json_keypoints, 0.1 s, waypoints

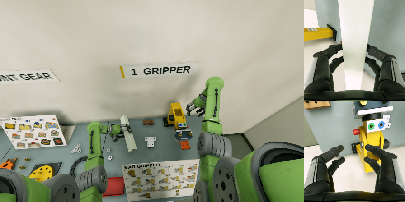R 491 -334 1083, -1 13 -99, 12 99 13, 52, tips 18 -34 147, 18 34 147, -18 34 147, -18 -34 146. L 476 158 900, 19 -64 -75, -25 70 -67, 44, tips 18 30 146, 18 -30 146, -18 -30 146, -18 30 146. Base. Camera 112 -7 1679, 65 -6 -76, -9 -100 0
{"right": {"points": [492.5, -350.0, 1202.3, 486.9, -369.7, 1078.7, 495.1, -299.1, 1087.9], "thumb": [18.4, -33.6, 146.8], "index": [18.4, 34.1, 146.6], "middle": [-18.4, 33.6, 146.5], "ring": [-18.4, -33.5, 146.3]}, "left": {"points": [453.5, 234.9, 989.1, 468.5, 180.8, 878.2, 484.3, 135.5, 921.2], "thumb": [18.4, 30.3, 145.8], "index": [18.4, -30.1, 146.1], "middle": [-18.4, -30.2, 145.9], "ring": [-18.4, 30.3, 145.9]}, "base": [0.0, 0.0, 0.000]}

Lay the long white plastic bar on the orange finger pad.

{"right": {"points": [502.8, -299.5, 1204.4, 498.0, -318.1, 1080.6, 505.7, -247.4, 1090.6], "index": [18.4, 34.3, 146.5], "middle": [-18.4, 33.8, 146.5], "ring": [-18.4, -33.7, 146.2]}, "left": {"points": [449.9, 247.7, 1000.7, 471.2, 172.6, 906.3, 480.7, 143.3, 944.6], "thumb": [18.4, 5.1, 136.8], "index": [18.4, 5.9, 132.1], "middle": [-18.4, 6.8, 130.9], "ring": [-18.4, -5.9, 131.8]}, "base": [0.7, 0.8, 0.000]}
